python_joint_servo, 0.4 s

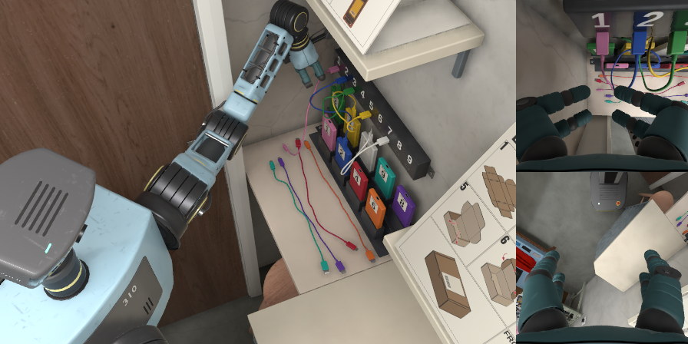R joints 150 29 -103 96 144 -103 -23, 331 -81 565, 0 0 -100, 0 100 0, 112, tips 19 -66 131, 19 66 131, -19 66 131, -19 -66 131. L joints -26 56 97 72 30 -111 63, 77 791 309, 13 24 -96, 76 -65 -6, 26, tips 19 21 109, 19 -21 109, -19 -21 109, -19 21 109. Torso joints 849. Base. Camera 502 -124 1240, -34 50 -80, 87 49 -6
right.servo_j([2.622, 0.506, -1.790, 1.669, 2.510, -1.801, -0.399])
right.gripper.move(0.112)
right.move_thumb(0.019, -0.066, 0.131)
right.move_index(0.019, 0.066, 0.131)
right.move_middle(-0.019, 0.066, 0.131)
right.move_ring(-0.019, -0.066, 0.131)
left.servo_j([-0.457, 0.971, 1.701, 1.257, 0.526, -1.939, 1.092])
left.gripper.move(0.026)
left.move_thumb(0.019, 0.021, 0.109)
left.move_index(0.019, -0.021, 0.109)
left.move_middle(-0.019, -0.021, 0.109)
left.move_ring(-0.019, 0.021, 0.109)
torso.move(0.849)
base.move(0.000, 0.000, 0.000)

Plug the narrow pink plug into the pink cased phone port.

right.servo_j([2.622, 0.510, -1.790, 1.675, 2.509, -1.799, -0.399])
left.servo_j([-0.411, 0.748, 1.692, 1.607, 0.519, -1.939, 1.234])
left.move_middle(-0.019, -0.022, 0.109)
left.move_ring(-0.019, 0.022, 0.109)
torso.move(0.850)
